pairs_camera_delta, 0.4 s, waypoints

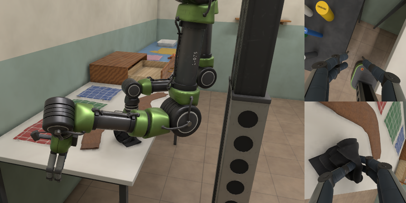R -130 119 1239, -29 52 81, -31 -85 43, 2, tips 0 -7 141, 12 13 146, -12 13 146. L -285 211 778, -24 90 35, -3 -37 93, 34, tips 0 26 145, 12 -25 147, -12 -25 147. Base. Camera 642, 3 -93 -37

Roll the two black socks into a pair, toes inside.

R: position x=+7 y=+6 z=-13 rotation rx=+13.6 ry=-4.6 rz=+5.8 grip=-2 thumb thumb_x=+0 thumb_y=+20 thumb_z=-11 index index_x=+0 index_y=-22 index_z=-11 middle middle_x=+0 middle_y=-22 middle_z=-11 | L: position x=+0 y=+0 z=+0 grip=+1 thumb thumb_x=+0 thumb_y=+0 thumb_z=+0 index index_x=+0 index_y=+0 index_z=+0 middle middle_x=+0 middle_y=+0 middle_z=+0 | base forward=+0 left=+0 turn_left=+0.0
